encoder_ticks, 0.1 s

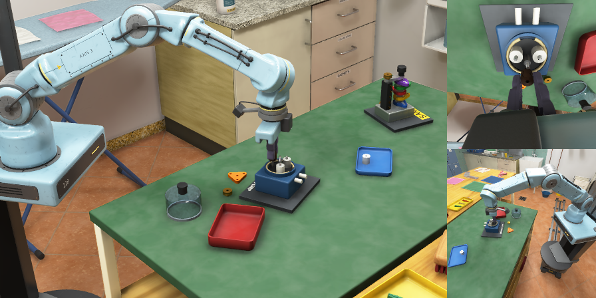R joints -9 56 -20 59 -5 80 -28, 727 7 106, 0 -1 -100, -6 -100 1, 18. Torso joints 562. Base. Camera 1046 -1432 920, -26 84 -48, 96 27 -5
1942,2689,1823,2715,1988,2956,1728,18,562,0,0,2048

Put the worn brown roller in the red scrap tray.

1946,2678,1821,2707,1977,2978,1717,0,562,0,0,2048
